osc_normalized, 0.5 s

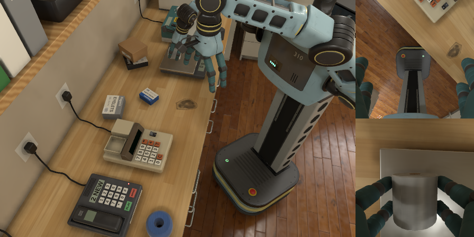R 295 -493 96, 19 -17 -97, -67 -75 0, 49, tips 18 -32 131, 19 33 131, -19 33 131, -19 -32 131. L 475 -15 416, 0 0 -100, 0 -100 0, 112, tips 19 66 131, 19 -66 131, -19 -66 131, -19 66 131. Camera 831 438 920, -32 -54 -78, -86 51 0

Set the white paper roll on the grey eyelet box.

[0.702, 0.204, 0.019, 0.002, 0.006, 0.186, 0.39, 0.000, 0.000, 0.000, 0.000, 0.000, 0.000, 0.000, 0.000, 0.000, 0.000, 0.000, 0.000, 0.002, 0.000, -0.001, 0.000, 0.000, 0.000, -1.00, 0.000, 0.000, 0.000, 0.000, 0.000, 0.000, 0.000, 0.000, 0.000, 0.000, 0.000, 0.000]
